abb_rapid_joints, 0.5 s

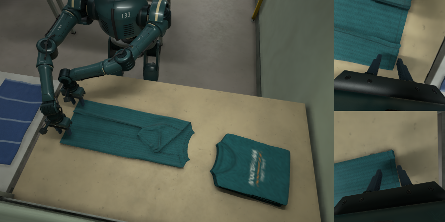R joints 88 12 -110 39 -79 68 27, 660 -166 845, 15 0 -99, 0 -100 0, 43. L joints 84 -20 -101 51 -96 77 72, 478 -165 848, 14 1 -99, -1 -100 -1, 43. Torso joints 366. Base. Camera 1000 448 1934, -47 -9 -88, -21 98 1
T_ROB_R: MoveAbsJ [87.6,11.6,-110.2,38.6,-79.2,67.7,26.8], vmax, fine, tool0;
T_ROB_R: g_MoveTo 42.6;
T_ROB_L: MoveAbsJ [84.2,-19.7,-100.9,50.6,-96.3,77.4,71.8], vmax, fine, tool0;
T_ROB_L: g_MoveTo 43.1;
Set_torso [365.6];
Set_base [0.0,0.0,0.0];

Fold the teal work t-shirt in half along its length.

T_ROB_R: MoveAbsJ [84.9,9.6,-110.2,35.1,-79.5,66.0,25.9], vmax, fine, tool0;
T_ROB_L: MoveAbsJ [81.5,-20.1,-102.6,49.1,-97.6,75.2,71.5], vmax, fine, tool0;
Set_base [0.0,0.1,0.0];
